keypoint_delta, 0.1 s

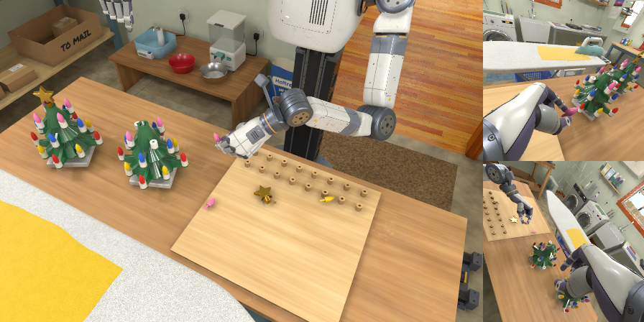R -298 460 906, 0 100 0, 12 0 -99, 11, tips 15 29 124, 15 66 125, 7 44 75, -10 40 66, -21 39 60. L -52 680 678, -60 67 43, 57 -3 82, 2, tips 15 -35 124, 16 -59 126, 7 -45 64, -10 -43 57, -22 -42 52. Base. Camera 843, 0 74 67, 100 0 0

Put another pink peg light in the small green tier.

R500500500499500505500500496t500500500i500499500m500500500r500500499l501500499 L460498489476463513481463521t501496499i501504499m499501503r500501503l501501503 B500500500
